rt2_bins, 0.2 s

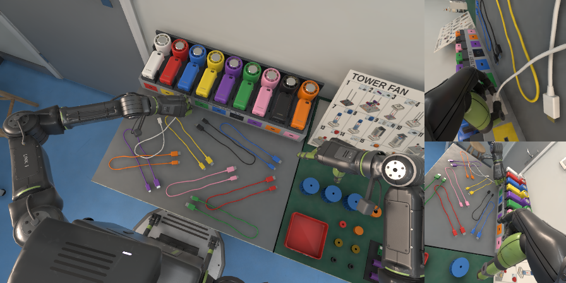R 428 -348 221, 0 1 -100, 29 96 1, 72, tips 15 -12 123, 15 106 124, 6 44 75, -10 40 66, -21 39 60. L 562 120 31, 74 -1 -67, 2 100 1, 5, tips 19 -32 107, 19 -60 108, 6 -45 63, -10 -43 56, -22 -42 51. Base. Camera 167 -133 951, 30 10 -95, 35 -94 1

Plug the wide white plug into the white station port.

0 128 128 128 128 128 128 65 128 128 128 128 128 128 128 128 128 128 128 128 128 128 128 129 128 128 128 129 128 255 128 128 128 128 128 128 128 128 128 128 128 128 128 128 128 128 128 128
